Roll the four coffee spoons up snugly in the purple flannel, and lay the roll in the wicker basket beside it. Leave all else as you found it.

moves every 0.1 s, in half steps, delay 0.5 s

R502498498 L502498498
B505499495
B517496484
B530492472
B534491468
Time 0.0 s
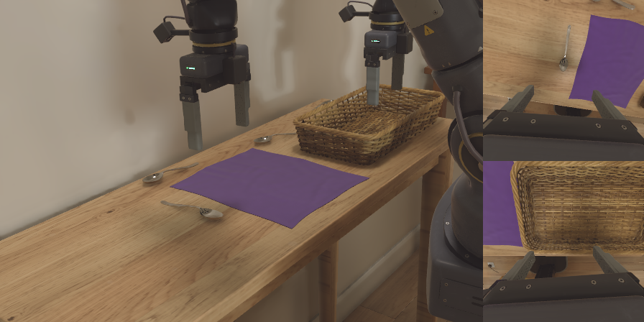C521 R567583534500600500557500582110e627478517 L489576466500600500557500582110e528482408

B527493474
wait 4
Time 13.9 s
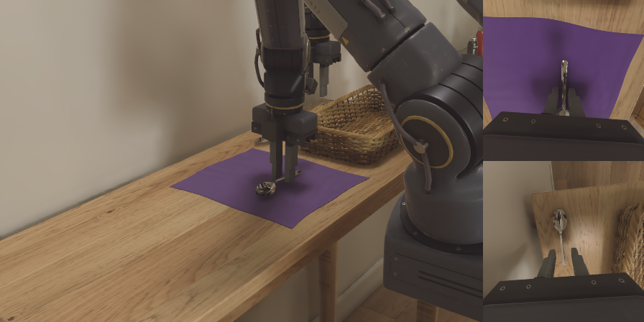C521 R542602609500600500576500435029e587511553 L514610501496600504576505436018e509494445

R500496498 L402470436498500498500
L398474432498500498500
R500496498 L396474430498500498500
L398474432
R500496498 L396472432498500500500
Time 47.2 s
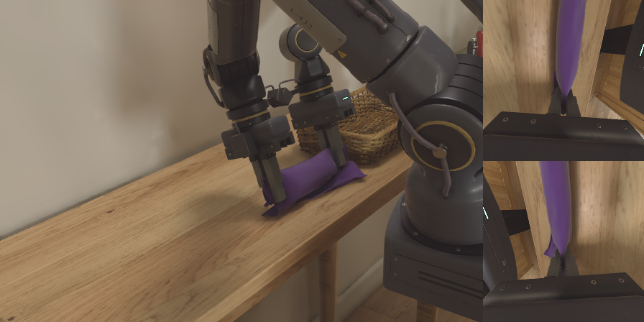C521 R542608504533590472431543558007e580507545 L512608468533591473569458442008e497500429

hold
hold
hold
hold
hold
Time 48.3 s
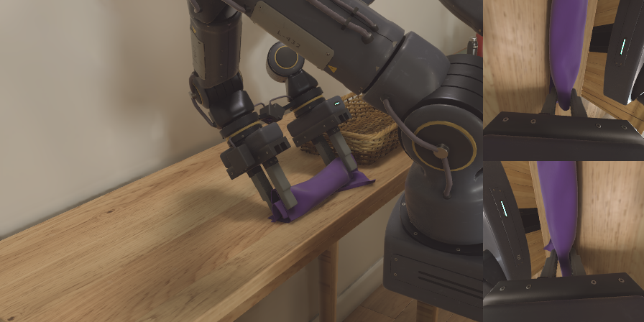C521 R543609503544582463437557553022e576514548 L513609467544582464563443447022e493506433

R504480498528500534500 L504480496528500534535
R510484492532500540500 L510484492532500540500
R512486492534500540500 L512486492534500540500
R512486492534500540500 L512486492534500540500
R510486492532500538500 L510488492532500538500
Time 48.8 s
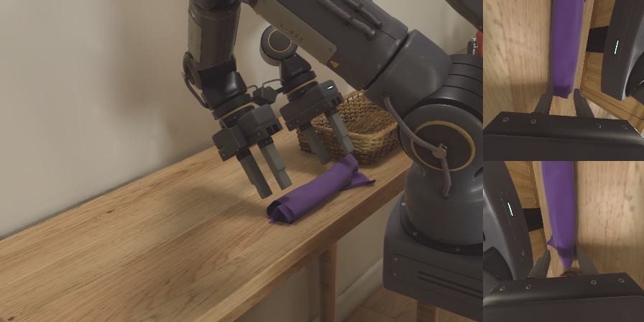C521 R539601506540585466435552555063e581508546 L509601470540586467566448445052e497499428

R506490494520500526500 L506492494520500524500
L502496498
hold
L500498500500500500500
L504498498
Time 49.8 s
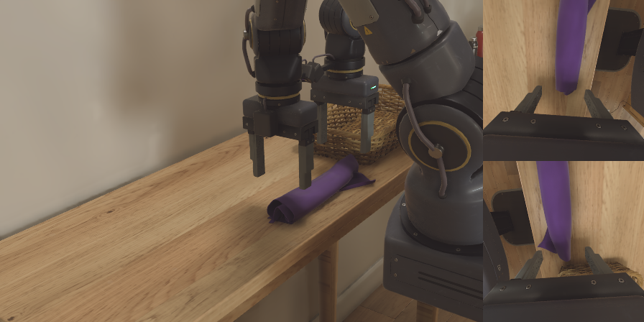C521 R542597504500600500424500564080e594487533 L512597469500600500577500436080e516482413

R508550494 L508548494
R506534496 L506534498
R504522498 L504522498
R502514500 L502514498
R502510500500500500460 L502510500500500502460
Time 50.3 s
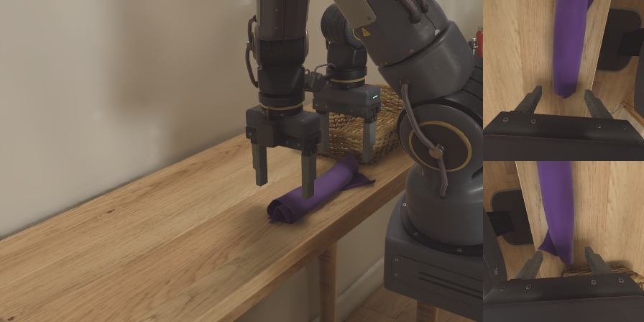C521 R543604503500600500424500564071e588490533 L513604468501600500577500436072e511486418

R500508500500500500460 L500508500500500502460
R502506500500500500460 L502504500500500500460
L502502498500500500460
R500504500502500502500 L500500500500500500490
R498504502502500502490 L500500500500500500490
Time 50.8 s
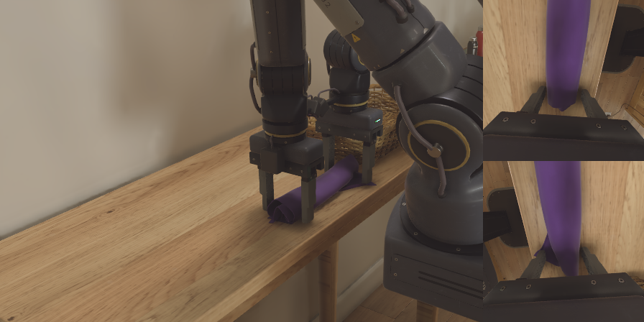C521 R544612503500600500424500564068e584493533 L514612467500600500577500436067e508488423

R498504502502500502490 L500500500500500500490
R500506502502500502490 L502500500500500500490
R502506500502500502490 L500500500500500500491
R504506500502500502490 L502500500500500500495
R500506502502500502490
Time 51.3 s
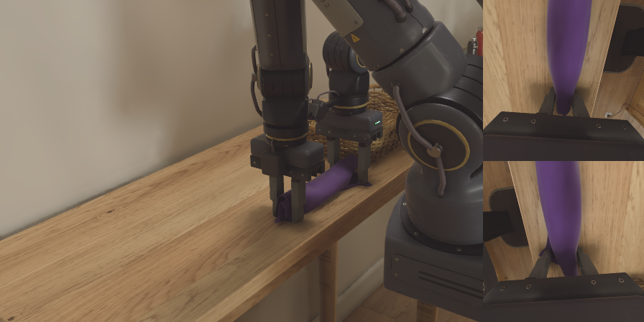C521 R544612502501600499423501564034e583493533 L514613467500600500577500436020e507489424

R500506502500500502491
R500506502500500502491
R504506500500500500490
R500506502502500502490
R502506502502500500490
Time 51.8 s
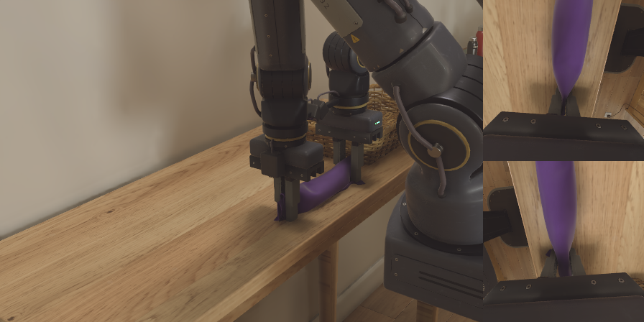C521 R544612502500600500423501564019e583493533 L513613467500600500577500436007e507489424

R502506500502500502490
R502506502500500502491
R500506502500500502494
R500506502500502500494
R502506502502502500494
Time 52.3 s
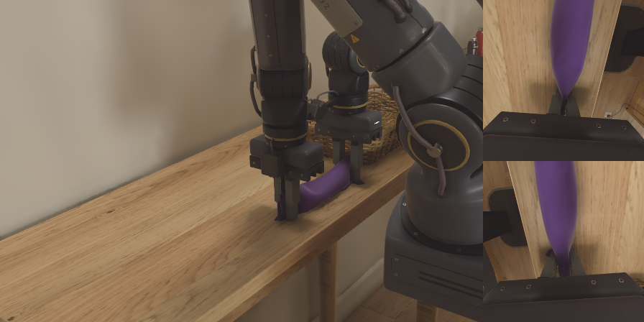C521 R544612502500600500423500564021e583493533 L513613467500600500577500436007e507489424

R502506502
hold
R502498502 L502492498
R500462504 L500456500
R496422504 L496416502
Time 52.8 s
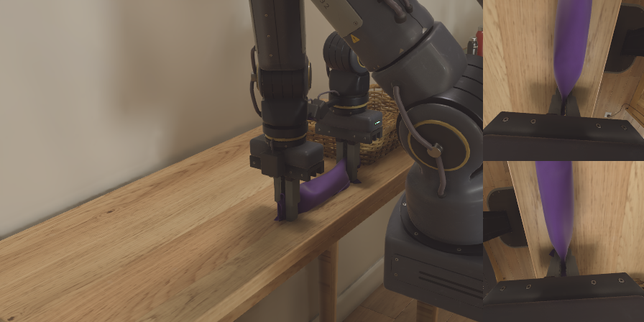C521 R544612502500600499424501565007e583493533 L513613467500600500577500436007e507489424

R496392504 L496392504
R498392504 L498394504
R500398510e568474500 L498398512
R502404520 L502404520
R516428542 L514428540
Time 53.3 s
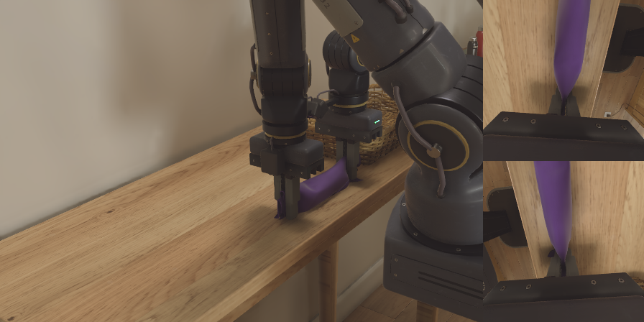C521 R543605503500600500424500565007e589490533 L513604467500600500577500436007e512485417

R528454564 L528454562
R540480588 L540480588
R548494602 L548494602
R554500610500498500500 L552500610
R554502610 L554500608
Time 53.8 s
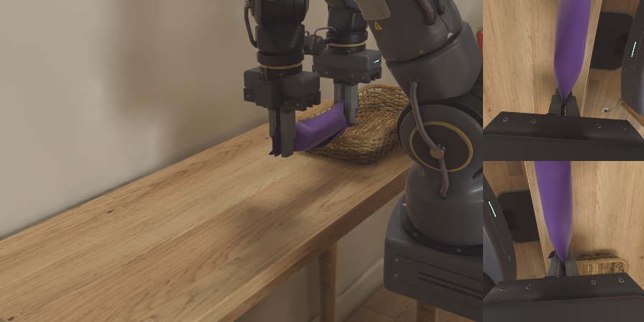C521 R543581506500600500424500565007e607482532 L513581471500600500577500436007e523479407

R554502610 L554502608
R554500612 L554502610
R554500612 L554502612
R554500610 L552500610
R554500610 L552502610
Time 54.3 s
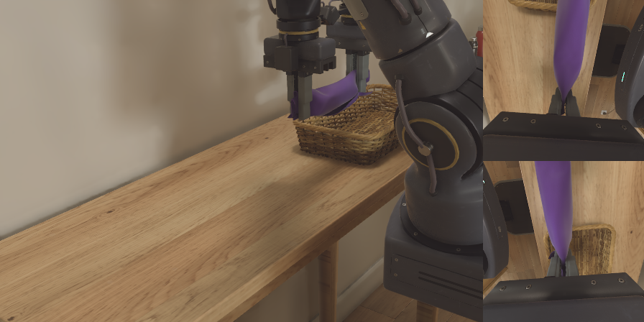C521 R555578533500600499423500564007e624481532 L525577497500600499577499436007e517483428

R552500606 L550502608
R554502610 L550502610
R548500600 L546500600
R532500564 L530500564
R512498522
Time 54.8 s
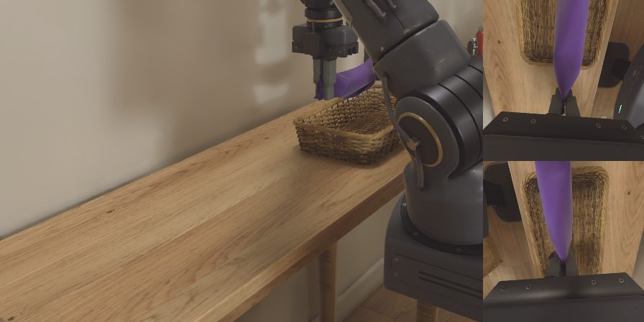C521 R567578559500600499423500564007e631481532 L538578523500600499577499436007e520492455

hold
hold
hold
hold
hold
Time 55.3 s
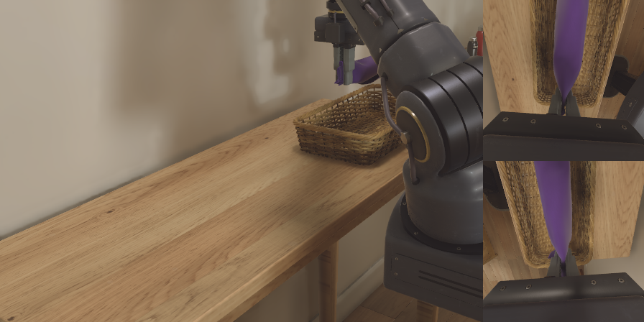C521 R579579582500600499423500564007e632484537 L549579546500600499577499436007e529502472

L498498496
Le492504500
hold
hold
L500498498
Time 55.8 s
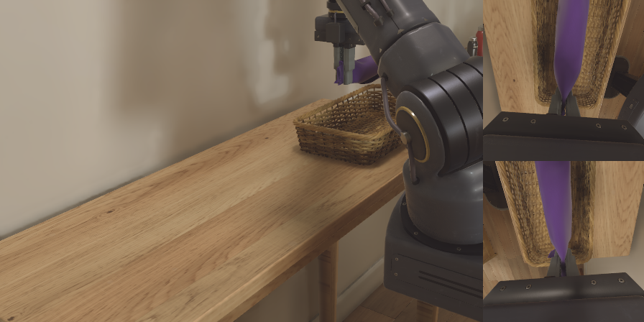C521 R578579581500600500423500564007e632484537 L548578546500600500577500436007e529501472

hold
hold
hold
R502532490498500496500 L502532490498500496500
R504566484494502492500 L502566484494500492500
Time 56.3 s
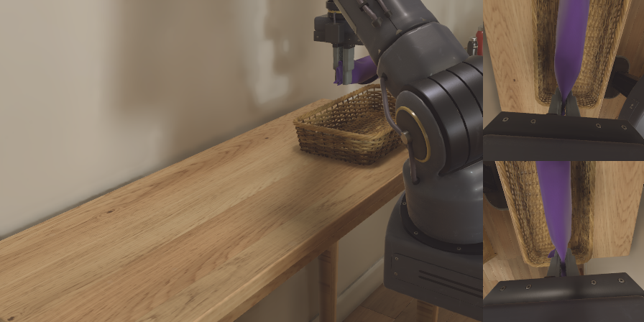C521 R578579581500600500423500564007e632484537 L548578546500600500577500436007e528502472

R506586480492502488500 L502586482492502490500
R506578482492502488500 L504578484492502490500
R512564480490502486500 L510564480488502486500
R518550478486502484500 L514552478484500482500
R524538474482500478500e478538540 L522540474482500476500
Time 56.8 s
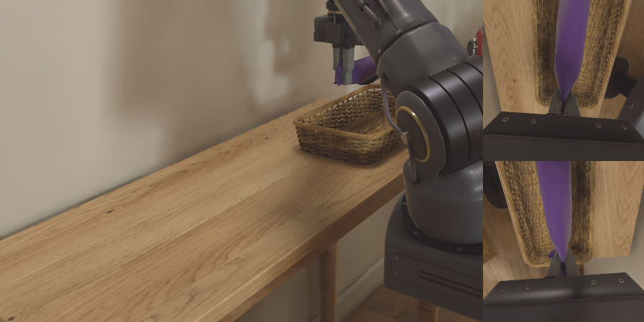C521 R579583580501600499423502564007e630486540 L548583545502600499577498436007e527504473

R528532472478500474500e476540538 L528532472480500474500
R532528470476500472500 L530526470476500472500
R530520474476500472500 L528520474476500472500
R518512482476500472500 L520514480476500472500
R506508490478500474517 L508508490478500474518
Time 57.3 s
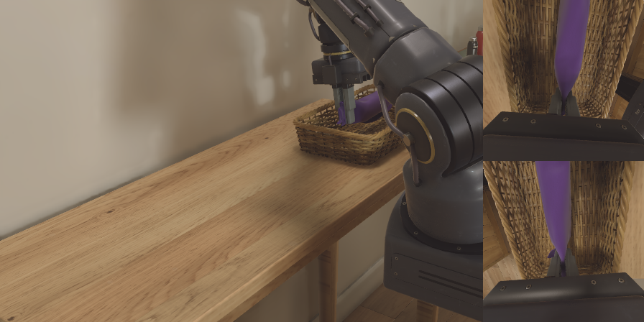C521 R581601576514598488426518564007e623494550 L550600541514598488575481436006e522515478

R502506496486500482500 L502506496486500482500
hold
hold
hold
hold
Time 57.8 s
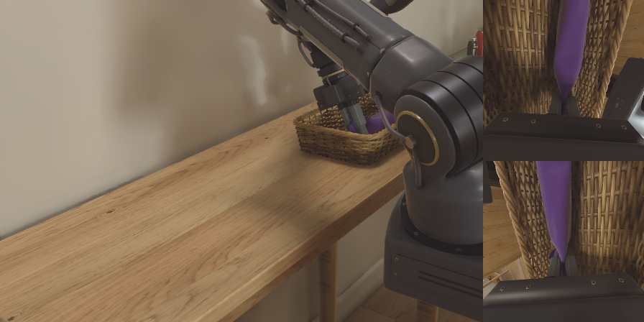C521 R587606570536588468434548557007e615504558 L557606535537588468567452443006e519528482

hold
hold
hold
hold
R500498496
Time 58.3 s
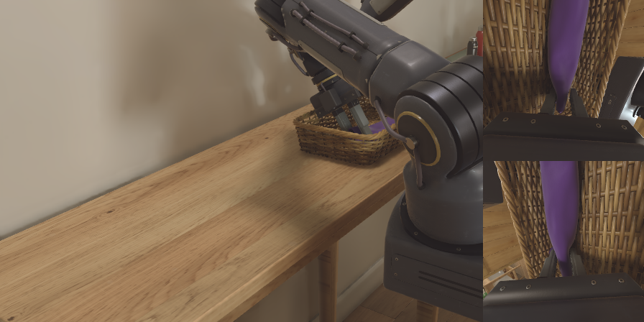C521 R588607570541584464437554555024e613506559 L557607535541584465564446445024e519530483

R498498496
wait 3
R490476506500500500512 L490476506500500500512
R480452514500500502540 L480454514500500500540
R480440516504500506540 L478440514504500506540
R490442510510500510540 L486444506510500512540
R500444502516500520540 L496444498518500520540
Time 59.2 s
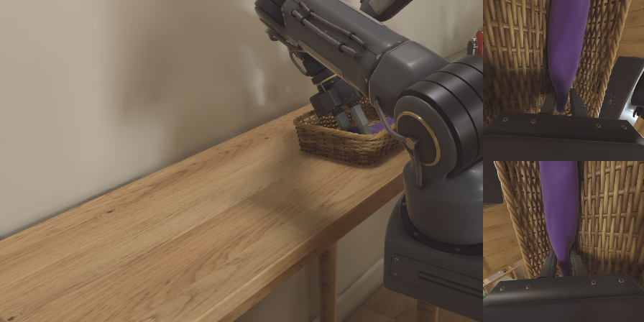C521 R587607570541584465437554555024e613506559 L557607535541584465564446445024e519530483

R508442496522500526500 L502442490522500526539
R516438494526500530500 L508436484526500530500
R518434492526500530500 L508434480526500530500e514414448
R520428494524500530500 L506430476524500530500e516420444
R524422496524500528500 L506424474524500528500
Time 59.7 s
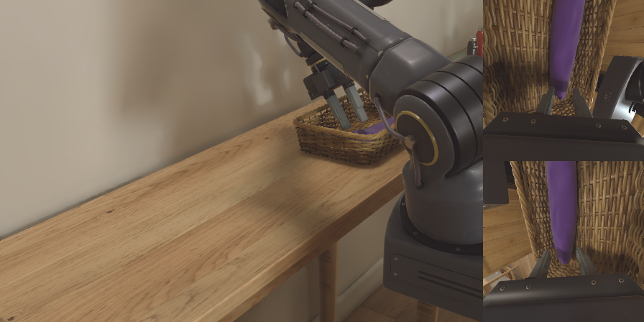C521 R584596573537588468434548557062e618498554 L553596538537588469566452443048e520521480

R534412500522500524500 L504412466522500524500
R536410498518500520500 L504410462518500520500
R526438498510500512500 L502438472510500514500
R510474498504500506500 L502474486
hold
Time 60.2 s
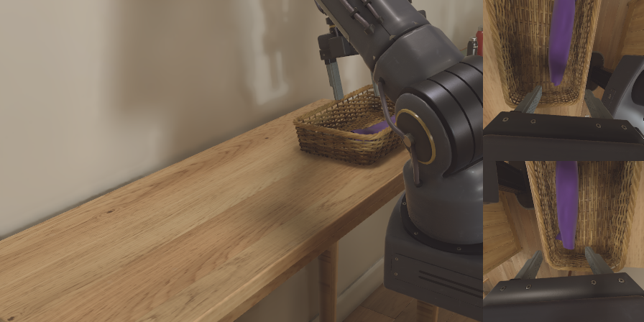C521 R588579572512599489425516564080e635481532 L554579534512599489575484436080e524499466

hold
hold
hold
hold
hold
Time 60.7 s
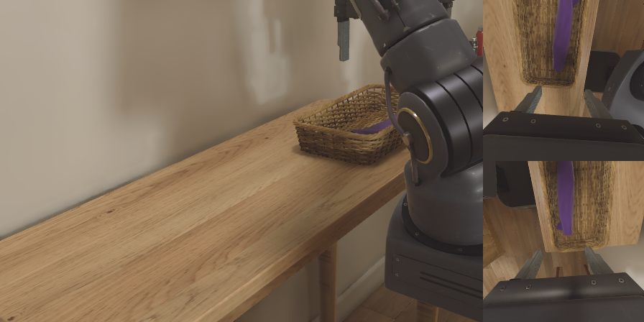C521 R594565573499600500424499565080e641476517 L555565528500600500576500435080e528489456

hold
hold
hold
hold
hold
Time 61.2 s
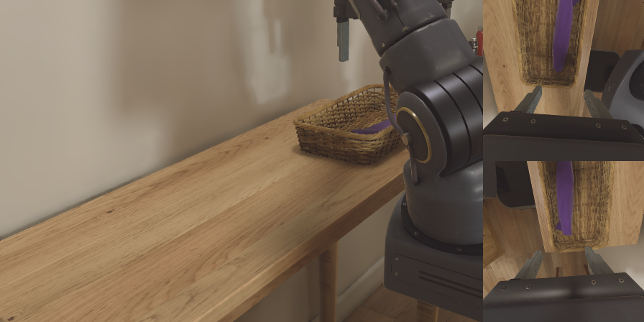C521 R594565573500600500424500565080e641476517 L555565528500600500576500435080e527489456

hold
hold
hold
hold
hold
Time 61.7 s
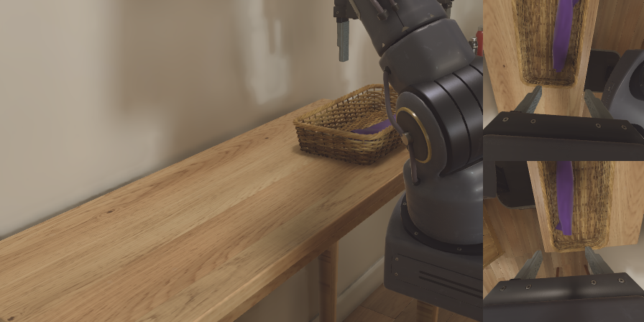C521 R594565573500600500424500565080e641476517 L555565528500600500576500435080e528489456

done
